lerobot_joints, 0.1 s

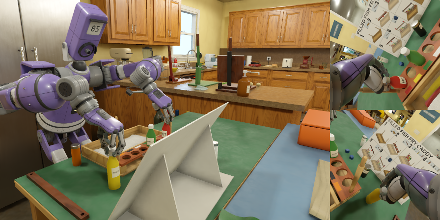R joints 117 47 -72 74 81 -65 1, 674 -248 127, 0 0 -100, 91 42 0, 12, tips 15 31 124, 25 57 125, 6 58 125, -10 43 56. L joints 138 26 -103 95 60 -80 57, 621 91 135, 7 38 -92, -99 17 0, 18, tips 15 -28 124, 24 -62 126, 6 -61 126, -10 -43 56. Torso joints 322. Base. Camera 1182 -631 424, -60 76 -26, 78 62 1
{"right_j1.pos": 117.1, "right_j2.pos": 46.7, "right_j3.pos": -72.0, "right_j4.pos": 73.7, "right_j5.pos": 81.4, "right_j6.pos": -64.7, "right_j7.pos": 1.0, "right_grip.pos": 13, "right_thumb_x.pos": 14.8, "right_thumb_y.pos": 30.5, "right_thumb_z.pos": 123.5, "right_index_x.pos": 24.6, "right_index_y.pos": 57.1, "right_index_z.pos": 125.4, "right_middle_x.pos": 6.4, "right_middle_y.pos": 58.0, "right_middle_z.pos": 125.0, "right_ring_x.pos": -9.9, "right_ring_y.pos": 42.6, "right_ring_z.pos": 55.7, "left_j1.pos": 138.1, "left_j2.pos": 25.7, "left_j3.pos": -103.0, "left_j4.pos": 95.3, "left_j5.pos": 59.6, "left_j6.pos": -80.5, "left_j7.pos": 56.5, "left_grip.pos": 19, "left_thumb_x.pos": 14.5, "left_thumb_y.pos": -28.2, "left_thumb_z.pos": 124.5, "left_index_x.pos": 23.8, "left_index_y.pos": -61.7, "left_index_z.pos": 126.1, "left_middle_x.pos": 5.8, "left_middle_y.pos": -60.5, "left_middle_z.pos": 125.9, "left_ring_x.pos": -9.9, "left_ring_y.pos": -43.3, "left_ring_z.pos": 56.0, "t1.pos": 322.5, "forward.pos": 0.0, "left.pos": 0.0, "turn_left.pos": 0.0}

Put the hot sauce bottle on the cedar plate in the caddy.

{"right_j1.pos": 117.2, "right_j2.pos": 46.7, "right_j3.pos": -72.0, "right_j4.pos": 73.7, "right_j5.pos": 81.4, "right_j6.pos": -64.8, "right_j7.pos": 1.1, "right_grip.pos": 1, "right_thumb_x.pos": 16.8, "right_thumb_y.pos": 51.2, "right_thumb_z.pos": 116.0, "right_index_x.pos": 21.8, "right_index_y.pos": 46.0, "right_index_z.pos": 121.5, "right_middle_x.pos": 5.8, "right_middle_y.pos": 49.6, "right_middle_z.pos": 121.0, "right_ring_x.pos": -9.8, "right_ring_y.pos": 42.6, "right_ring_z.pos": 55.6, "left_j1.pos": 138.1, "left_j2.pos": 25.7, "left_j3.pos": -103.0, "left_j4.pos": 95.3, "left_j5.pos": 59.5, "left_j6.pos": -80.5, "left_j7.pos": 56.6, "left_grip.pos": 34, "left_thumb_x.pos": 14.5, "left_thumb_y.pos": -19.2, "left_thumb_z.pos": 123.5, "left_index_x.pos": 23.8, "left_index_y.pos": -72.7, "left_index_z.pos": 125.1, "left_middle_x.pos": 5.8, "left_middle_y.pos": -71.5, "left_middle_z.pos": 124.9, "left_ring_x.pos": -9.9, "left_ring_y.pos": -41.3, "left_ring_z.pos": 60.0, "t1.pos": 322.5, "forward.pos": 0.0, "left.pos": 0.0, "turn_left.pos": 0.0}
